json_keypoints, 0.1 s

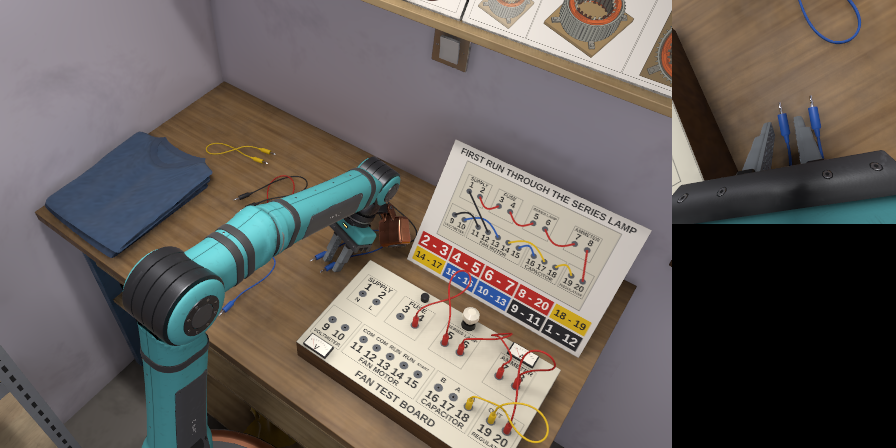R 529 -269 19, -32 38 -87, 76 65 0, 27. Camera -350 -359 1153, 66 6 -75, 9 -100 -1
{"arm": {"points": [567.2, -315.5, 122.3, 510.8, -284.5, 18.4, 546.3, -254.3, 18.6]}}

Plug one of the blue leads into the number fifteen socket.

{"arm": {"points": [567.2, -315.4, 119.8, 510.9, -284.6, 15.7, 546.5, -254.4, 15.9]}}
